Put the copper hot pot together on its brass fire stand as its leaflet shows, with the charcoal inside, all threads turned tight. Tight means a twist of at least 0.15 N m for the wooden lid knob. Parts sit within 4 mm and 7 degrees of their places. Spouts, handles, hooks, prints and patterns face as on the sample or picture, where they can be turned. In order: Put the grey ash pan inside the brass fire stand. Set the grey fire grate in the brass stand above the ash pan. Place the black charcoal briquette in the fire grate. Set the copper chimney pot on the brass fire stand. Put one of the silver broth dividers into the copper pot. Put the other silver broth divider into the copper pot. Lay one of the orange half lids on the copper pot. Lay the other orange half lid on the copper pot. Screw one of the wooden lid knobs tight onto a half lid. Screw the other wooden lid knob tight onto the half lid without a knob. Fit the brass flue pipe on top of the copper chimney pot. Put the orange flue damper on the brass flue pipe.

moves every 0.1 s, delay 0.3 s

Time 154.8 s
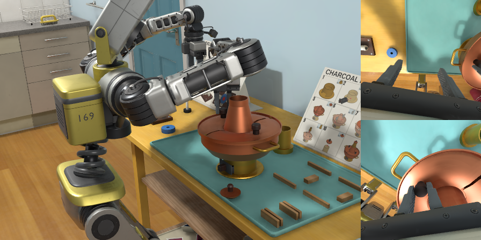C521 R530637621499600500598501479026e541573550 L509616666500600500533500406079e453581707

R500500500500535500500
R500500500500535500500
R499500500500534500500
R499500500500534500500e495490502
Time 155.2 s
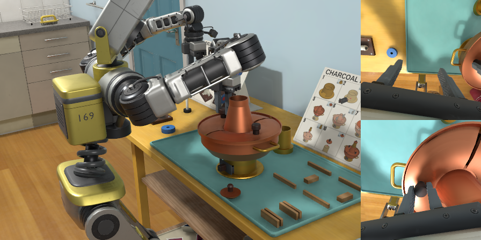C521 R530637621499600500574500433026e540570550 L509616666500600500533500406079e453581707

R499500500499535500500
R499500500499533500500
R499500500500525500500
R499500500500517500500
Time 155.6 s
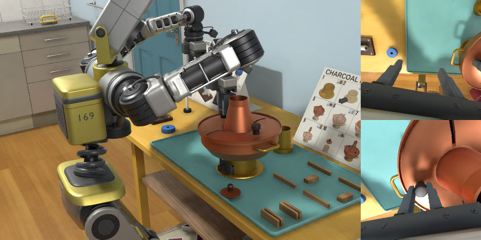C521 R530637621500600500531500405026e538567550 L509616666500600500533500406079e453581707

R500500500500492500500
hold
hold
hold
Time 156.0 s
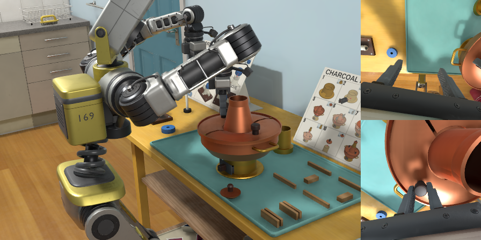C521 R529637621500600500493500400026e537565551 L509616666500600500533500406079e453581707

hold
R501500500499509500500
R501500500499517500500
R500500500500513500500
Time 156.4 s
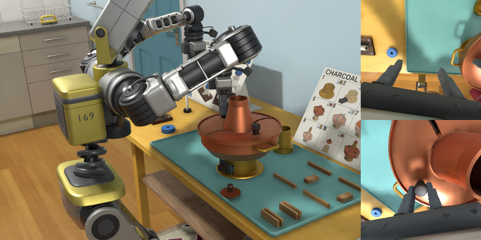C521 R529637621500600500505500400026e537566551 L509616666500600500533500406079e453581707

hold
R499500499500502500500
hold
hold
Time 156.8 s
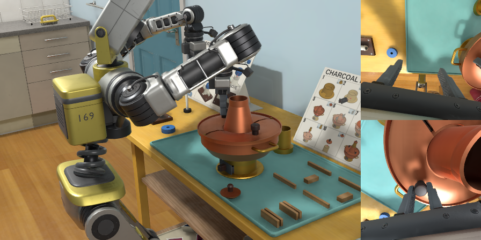C521 R530637621500600500489500401026e537565551 L509616666500600500533500406079e453581707

R500500500500506500500
R500500500500511500500
R500500500500509500500
hold
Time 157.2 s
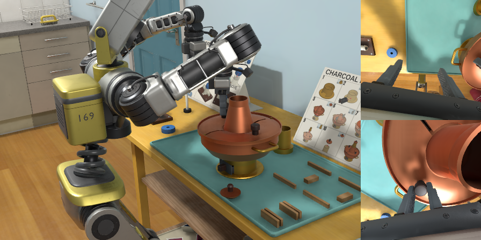C521 R530637621500600500488500401026e537565551 L509616666500600500533500406079e453581707

hold
R498500498499498500490
R497500497499496500500
R496500498500494500500
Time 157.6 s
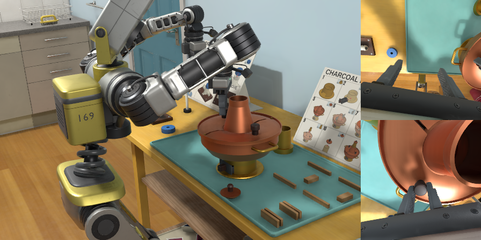C521 R530637621500600500478500402026e537564551 L509616666500600500533500406079e453581707

R496500498500494500500
R497500498
hold
hold
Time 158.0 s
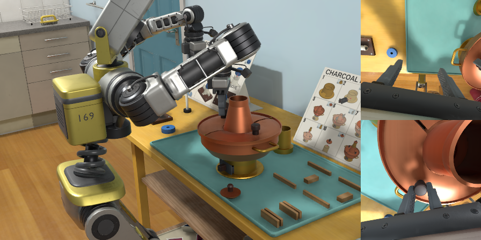C521 R529637620500600500483500401026e537564551 L509616666500600500533500406079e453581707

hold
R502500501
R504500502
hold
hold
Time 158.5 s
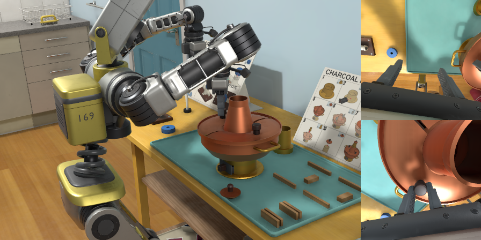C521 R528637620500600500486500401026e537564550 L509616666500600500533500406079e453581707

hold
R500500500500499500520
hold
hold
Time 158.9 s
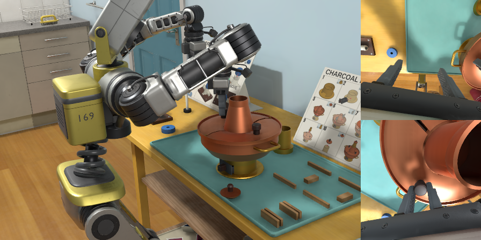C521 R529637620500600500486500401026e537564551 L509616666500600500533500406079e453581707

hold
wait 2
R500493500500500500536
R501485500
R502478502500499499500
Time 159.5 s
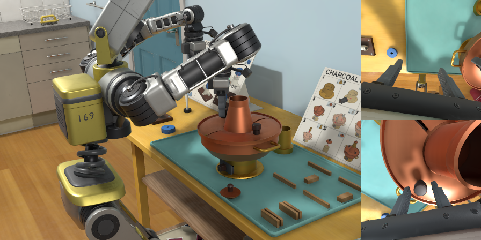C521 R529637620500600500487500401046e537564551 L509616666500600500533500406079e453581707

R505477506499498499500
R515484513499497498500
R526495518500497497500
R537504516500496497500
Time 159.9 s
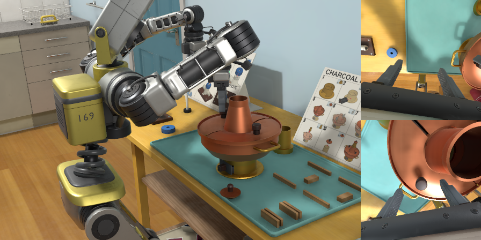C521 R530630621501600500488500401082e536562550 L509616666500600500533500406079e453581707

R545509511499495496500
R549511508500495495500
R550511507500495495500
R550512507500495496500
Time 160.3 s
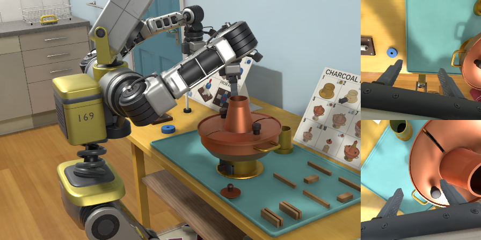C521 R542628628505600499493499400082e535564556 L509616666500600500533500406079e453581707

R548514507500496496500
R543519505500496495500
R537526502500496495500
R528534499501496496500
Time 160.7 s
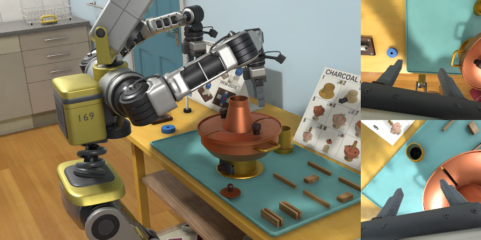C521 R564633631510599499501499400082e537571562 L509616666500600500533500406079e453581707

R520537496501496497500
R512530496
R506520499500499499500
R502509501
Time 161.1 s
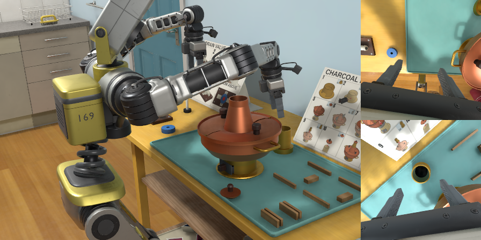C521 R578646632516599500507499400082e538581567 L509616666500600500533500406079e453581707

R500503501500500499500
R500500500
hold
R500501500
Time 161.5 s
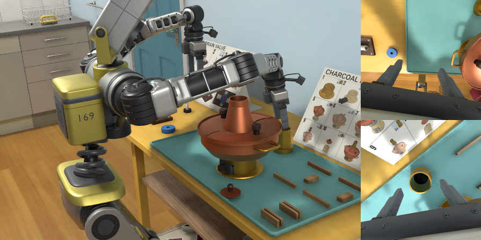C521 R581653632517599501508499400082e539586568 L509616666500600500533500406079e453581707

R500506500
R501512501
R503520501
R504525501501500500500
R504522500
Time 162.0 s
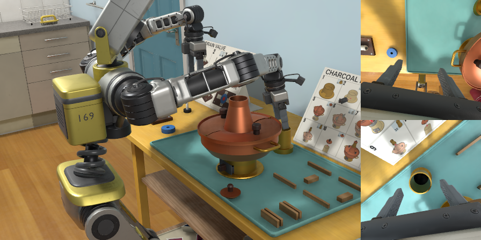C521 R581654632518598501508499400082e539587568 L509616666500600500533500406079e453581707

R503515500
R501507500
hold
hold
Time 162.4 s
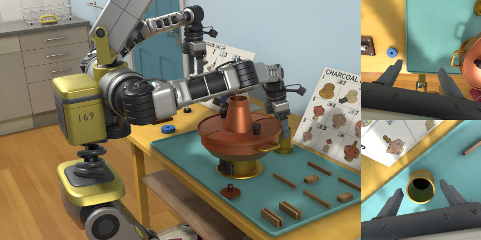C521 R582664632518598501508500400082e539593569 L509616666500600500533500406079e453581707

hold
hold
R500500500500500500460
R500500500500500500460
R500500500500500500460
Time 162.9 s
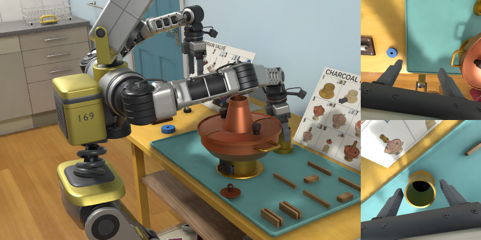C521 R582665632518598502508500400082e539594570 L509616666500600500533500406079e453581707

R500500500500500500490
R500500500500500500490
R500500500500500500490
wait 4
R500492500e499491502
R500481500500501500500e499486500
R498465500500502500500
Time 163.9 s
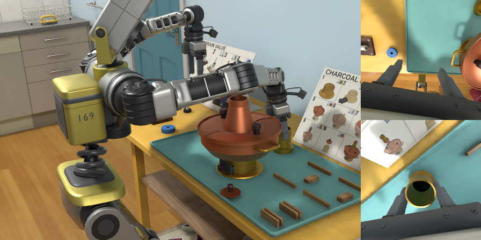C521 R582665632518598502508500400055e539594570 L509616666500600500533500406079e453581707

R496453499500504500500
R494446499500505500500
R492446499500505500500
R491446497500505500500
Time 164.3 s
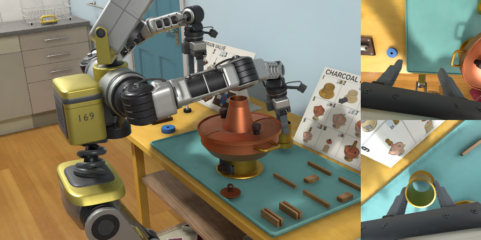C521 R582658632517598501507500400055e539588569 L509616666500600500533500406079e453581707

R488447495500505500500
R482451490500505500500
R475456484500506500500
R471460479500506500500
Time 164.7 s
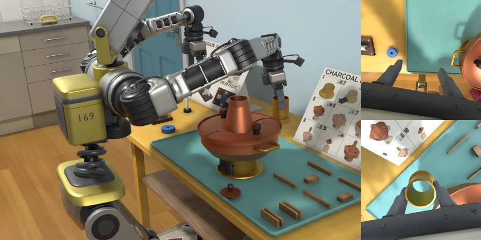C521 R579634631518598500499500400055e537576567 L509616666500600500533500406079e453581707

R468463476500505500500
R466465475500505501500
R465467474500506501500e488474471
R463474471499506500500e487477469
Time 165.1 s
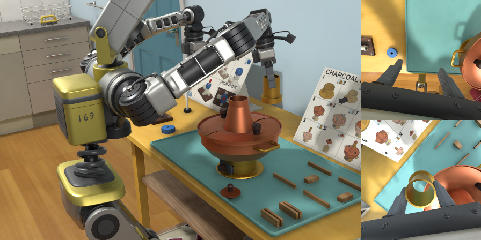C521 R569614624518598499491500400055e534563557 L509616666500600500533500406079e453581707

R462481469499506500500e487483467
R464490470500506501500e489488468
R468497474500506501500
R479506483500504501500
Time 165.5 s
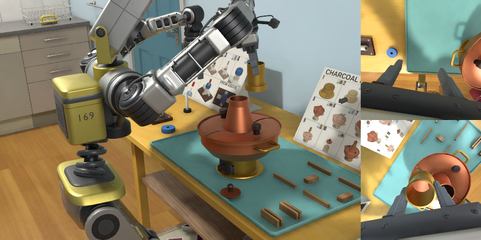C521 R554600612518598497482500402055e530552543 L509616666500600500533500406079e453581707

R491511493500502501500
R498509499
R500503500
hold
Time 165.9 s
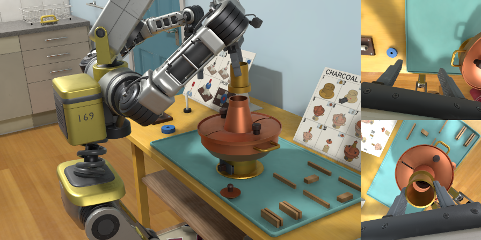C521 R541599601518598496475500403055e527548531 L509616666500600500533500406079e453581707

hold
R500501500
R500503499
R500506499
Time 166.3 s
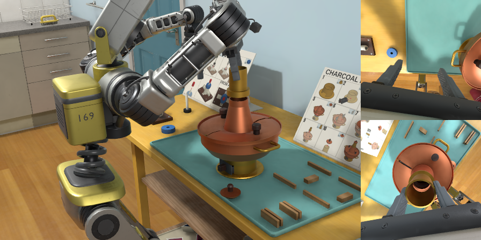C521 R541601601517598496474500403055e527549531 L509616666500600500533500406079e453581707

R500509500
R500510500
R500509500
R500508500
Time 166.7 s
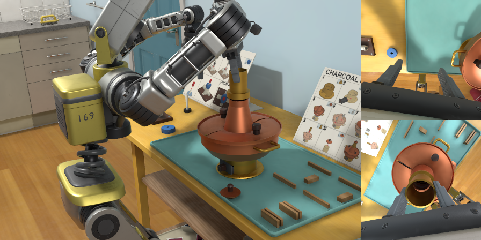C521 R541603600517598496474500403055e528550531 L509616666500600500533500406079e453581707

R500506500
R500503500
hold
hold
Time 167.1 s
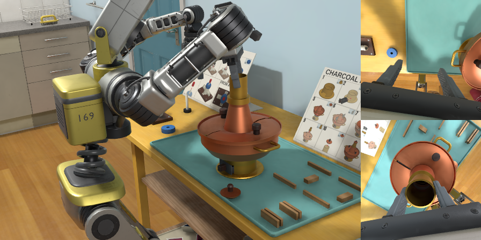C521 R541607600517598496474500403055e529551531 L509616666500600500533500406079e453581707

R500500500500500500519
hold
hold
hold
hold
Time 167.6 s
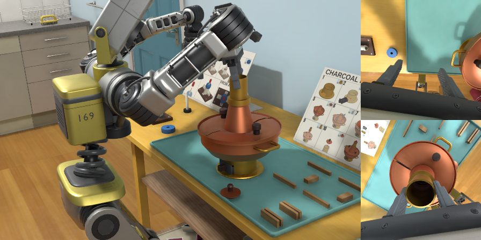C521 R541608600517598496474500403060e529551531 L509616666500600500533500406079e453581707

hold
R498492500
R497482501
R495472500500501501500
R492469496501503502500
R488478483502507504500
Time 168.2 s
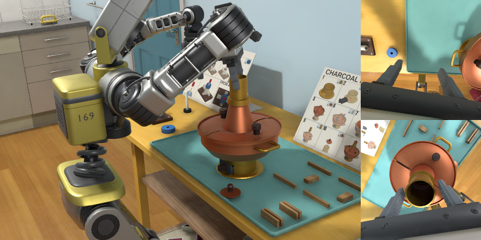C521 R541607600517598496474500403074e529551531 L509616666500600500533500406079e453581707

R484491468502510507500
R482504457503511508500
R482514454504512508500e492516450
R485526457504512508500
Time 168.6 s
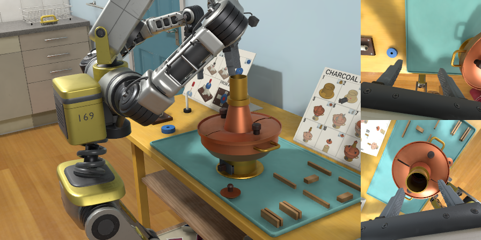C521 R537595597513599496469501405074e526548528 L509616666500600500533500406079e453581707

R490537462503511508500
R494543466504511508500
R496544468504511507500
R497545469504510506500
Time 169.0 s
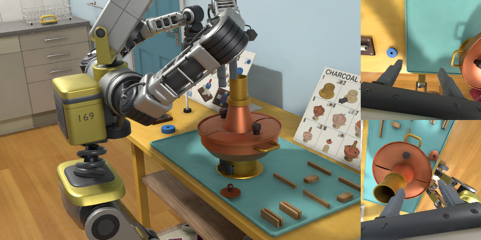C521 R530601578501600501453501412074e523555507 L509616666500600500533500406079e453581707

R498546471504510506500
R499547473505510506500
R500548476505510505500
R502550484505510505500
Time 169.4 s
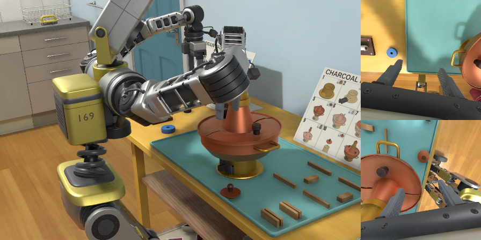C521 R528620564491599507439500421074e521573489 L509616666500600500533500406079e453581707

R505552492505510505500
R506552500505510504500
R505549504505509504500
R502537506504507503500
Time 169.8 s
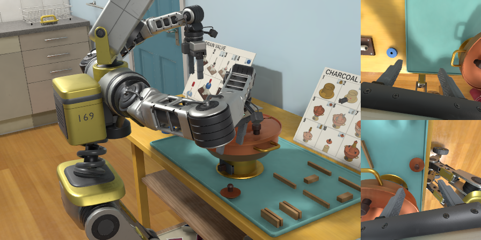C521 R529642554484597517427500431074e513592477 L509616666500600500533500406079e453581707

R500523506503505501500
R499510504e502504501
R500503501e501503500
Re501501500
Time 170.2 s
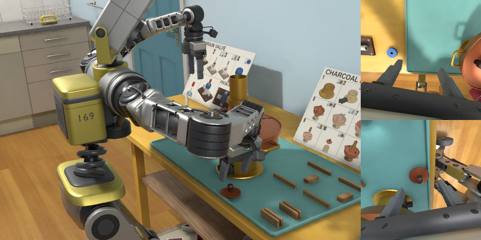C521 R530663555480594526419499441074e512596476 L509616666500600500533500406079e453581707

hold
hold
R499503501500500500472
R498508503
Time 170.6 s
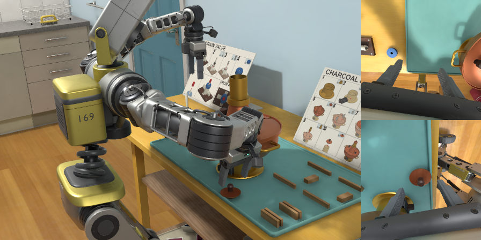C521 R530665556481594528418500443074e512597476 L509616666500600500533500406079e453581707

R497515505
R497519506e509504506 Le500499500
R497516505
R498510503
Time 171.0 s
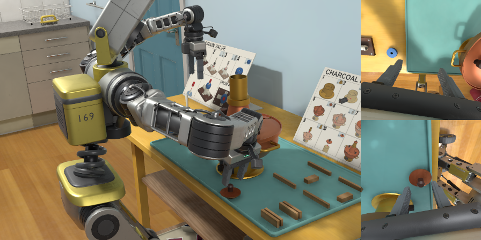C521 R530667557481594528418500443046e513597477 L509616666500600500533500406079e453581707

R499504502
hold
R500500500
hold
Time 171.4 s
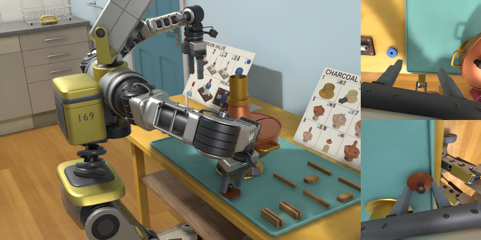C521 R529674559481594528418500443046e516598479 L509616666500600500533500406079e453581707

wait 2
R500500500500500501460
R500500500500500501460
R500500500500500500460
hold
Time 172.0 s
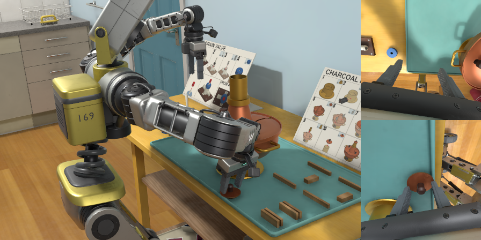C521 R528674559481594528418500443046e516598479 L509616666500600500533500406079e453581707

hold
hold
R500492500
R501481499
R501467497
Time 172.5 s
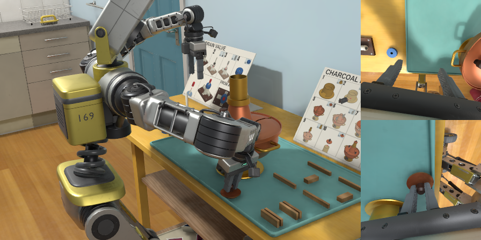C521 R529674559481594528418500443017e516598479 L509616666500600500533500406079e453581707

R500455495
R501449494
R501448495
R502447500
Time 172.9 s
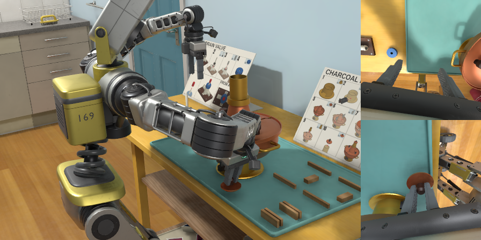C521 R529666558481594528418500443017e514598477 L509616666500600500533500406079e453581707

R503447505
R505449512
R507451519e522477517
R508453525e524471522
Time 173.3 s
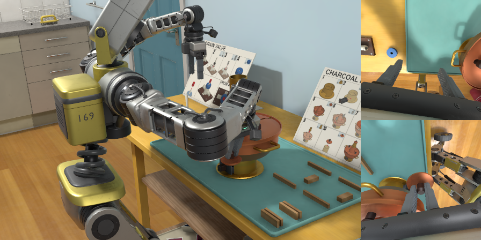C521 R529643556481594528418500443017e510596475 L509616666500600500533500406079e453581707

R509454528e523469525
R509456529
R509457529
R508457530
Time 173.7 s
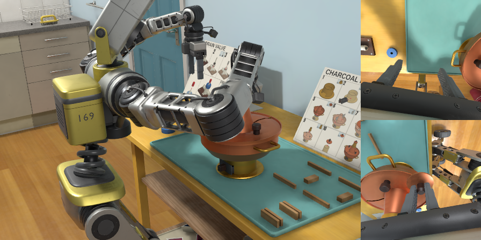C521 R532621564481594528418500443017e519586483 L509616666500600500533500406079e453581707

R508458532
R509464537
R510472542
R509484542e509480539
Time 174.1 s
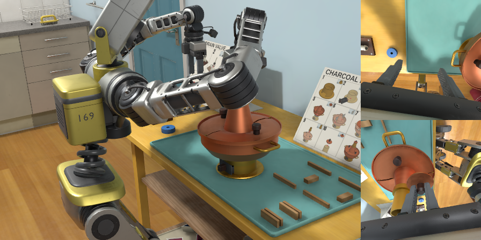C521 R535601577480594528418499443017e527573496 L509616666500600500533500406079e453581707

R508495538
R506505524
R503511510
R501509502
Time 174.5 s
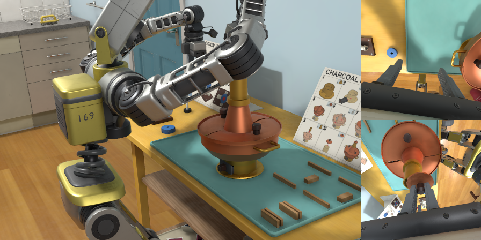C521 R539589594480594527418499443017e532563514 L509616666500600500533500406079e453581707

hold
hold
hold
R499501500
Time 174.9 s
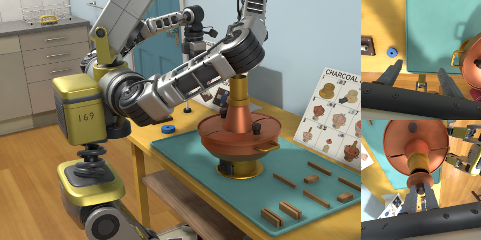C521 R540592601480594528418500443017e534563519 L509616666500600500533500406079e453581707

R499504500
R500507500501500500500
R500508499
R500507500
R500507500
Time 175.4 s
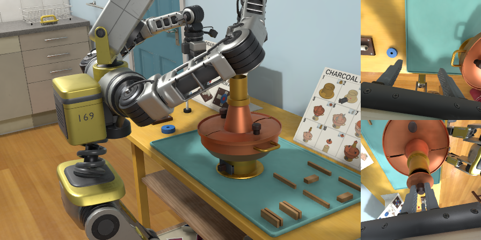C521 R540593601481594528418500443017e534563519 L509616666500600500533500406079e453581707

R500506500
R500504500
R500502500
hold
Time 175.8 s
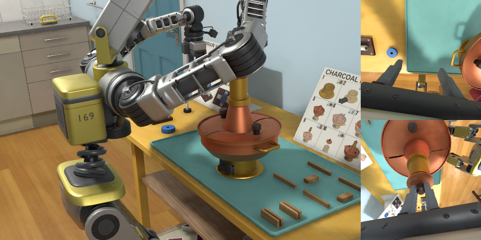C521 R540596601480594529418500443017e535564518 L509616666500600500533500406079e453581707

hold
R500500500500500500520
hold
hold
hold
